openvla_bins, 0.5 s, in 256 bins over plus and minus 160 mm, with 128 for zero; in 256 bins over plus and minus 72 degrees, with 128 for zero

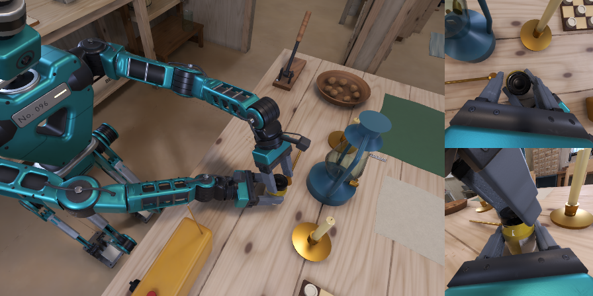R 154 120 728, 98 5 19, 8 78 -62, 59. L 157 88 689, 31 81 50, -70 55 -46, 63. Camera 1445, 3 -62 -78

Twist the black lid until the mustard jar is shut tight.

128 128 128 128 128 128 134 128 127 128 130 83 70 171
